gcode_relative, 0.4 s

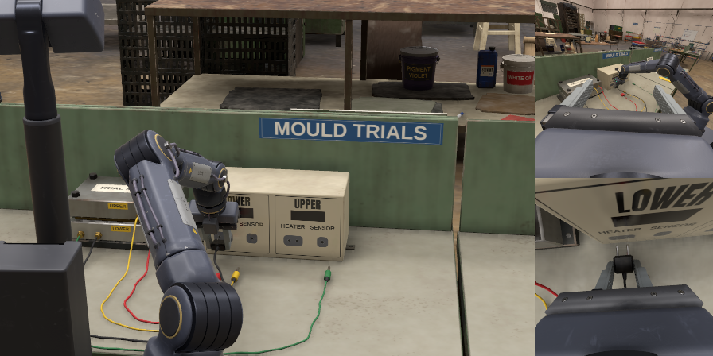R 682 -160 58, 41 -4 -91, -11 -99 0, 35. L 324 317 421, 55 -83 -7, -83 -56 4, 110. Base. Camera -1228 -387 921, 94 5 -34, 5 -100 -1

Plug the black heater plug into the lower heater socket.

T1 G91 G1 X9.0 Y-1.3 Z0.0 A0.0 B0.0 C0.0 S25.2
